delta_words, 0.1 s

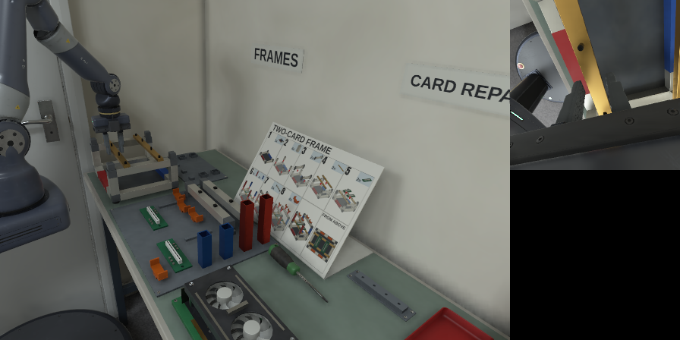R -466 420 1054, 1 100 -1, 82 0 57, 31. Base. Camera 547, 2 41 91, 100 -5 0

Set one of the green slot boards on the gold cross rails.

R right 5 up 18 near 5 tipaway 0
